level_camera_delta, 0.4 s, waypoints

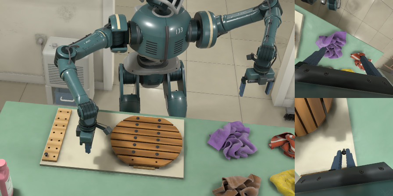R -156 1343 1212, -1 100 0, -7 0 -100, 14. L 543 1200 1450, 0 100 0, 98 0 18, 110. Base. Camera 2218, 4 66 75, 100 -6 0

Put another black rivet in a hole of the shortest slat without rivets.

R648504495500500500493 L500500500 B500500500
